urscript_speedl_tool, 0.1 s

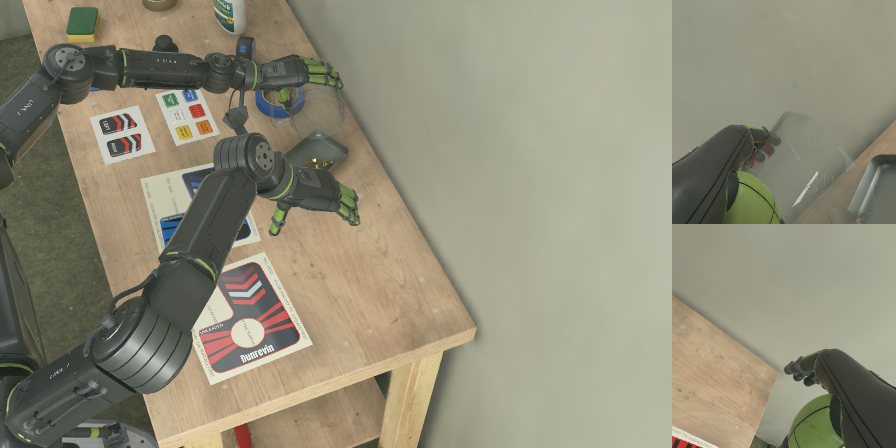R -2 1060 816, 0 100 0, 92 0 38, 96, tips 15 -12 123, 21 106 124, 4 106 125, -13 107 122, -28 104 102. L -3 1297 1325, 54 81 22, -81 57 -11, 96, tips 16 13 122, 21 -112 121, 5 -109 125, -12 -106 122, -28 -102 103. Camera 1399, 3 80 61, 100 -4 0

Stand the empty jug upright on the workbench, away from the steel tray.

speedl(in_tool([0.000, 0.000, 0.000, 0.00, 0.00, 0.00]), a=5) # right
rq_move(0) # right
set_thumb([0.000, 0.000, 0.000]) # right
set_index([0.000, 0.000, 0.000]) # right
set_middle([0.000, 0.000, 0.000]) # right
set_ring([0.000, 0.000, 0.000]) # right
set_little([0.000, 0.000, 0.000]) # right
speedl(in_tool([0.032, -0.041, -0.034, -0.06, 0.57, -0.38]), a=5) # left
rq_move(6) # left
set_thumb([0.000, 0.000, 0.000]) # left
set_index([0.000, 0.000, 0.000]) # left
set_middle([0.000, 0.000, 0.000]) # left
set_ring([0.000, 0.000, 0.000]) # left
set_little([0.000, 0.000, 0.000]) # left
